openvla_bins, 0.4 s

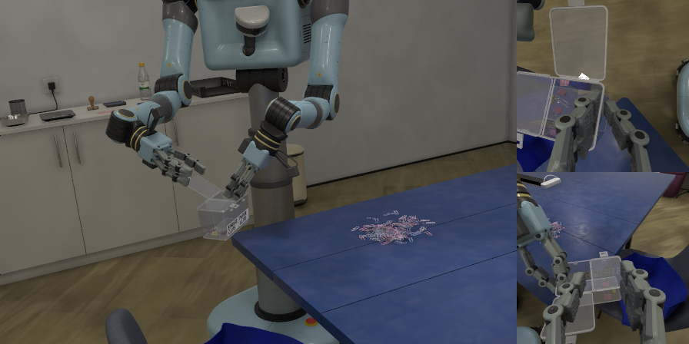R -147 2 1332, 80 49 -35, -53 28 -80, 43. L -60 59 1402, -51 83 21, 30 -6 95, 2. Camera 548, -9 -96 -28

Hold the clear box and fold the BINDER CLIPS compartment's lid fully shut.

103 109 138 130 127 128 179 163 121 100 121 60 107 0
